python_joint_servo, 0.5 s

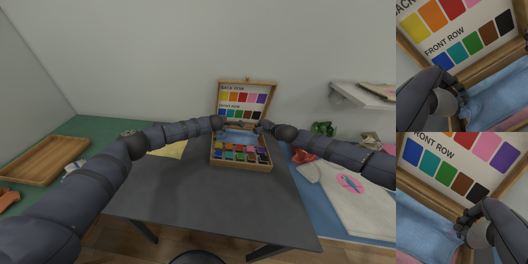R joints 77 50 -96 83 -147 29 -108, 713 -268 870, 34 15 -93, 94 0 34, 0, tips 15 47 122, 24 53 125, 6 55 125, -10 43 55, -22 42 50. L joints 75 5 -87 64 31 -52 73, 707 -86 881, 23 -18 -96, -96 10 -25, 0, tips 18 -48 121, 19 -60 127, 3 -46 121, -10 -43 56, -22 -42 51. Torso joints 652. Base. Head 5 42. Camera 134 7 1371, 74 7 -67, 9 -100 0
right.servo_j([1.352, 0.867, -1.670, 1.445, -2.568, 0.504, -1.891])
right.gripper.move(0.000)
right.move_thumb(0.015, 0.047, 0.122)
right.move_index(0.024, 0.053, 0.125)
right.move_middle(0.006, 0.055, 0.125)
right.move_ring(-0.010, 0.043, 0.055)
right.move_little(-0.022, 0.042, 0.050)
left.servo_j([1.311, 0.080, -1.516, 1.115, 0.545, -0.907, 1.276])
left.gripper.move(0.000)
left.move_thumb(0.018, -0.048, 0.121)
left.move_index(0.019, -0.060, 0.127)
left.move_middle(0.003, -0.046, 0.121)
left.move_ring(-0.010, -0.043, 0.056)
left.move_little(-0.022, -0.042, 0.051)
torso.move(0.652)
base.move(0.000, 0.000, 0.000)
head.move(0.088, 0.731)

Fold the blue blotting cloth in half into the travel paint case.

right.servo_j([1.440, 0.913, -1.716, 1.538, -2.408, 0.586, -1.975])
right.move_thumb(0.017, 0.056, 0.118)
right.move_index(0.022, 0.046, 0.122)
right.move_middle(0.006, 0.047, 0.122)
right.move_little(-0.022, 0.042, 0.051)
left.servo_j([1.379, 0.094, -1.488, 1.173, 0.785, -1.050, 1.170])
left.move_thumb(0.020, -0.071, 0.108)
left.move_index(0.020, -0.037, 0.117)
left.move_middle(0.005, -0.041, 0.117)
left.move_ring(-0.011, -0.043, 0.057)
head.move(0.090, 0.732)
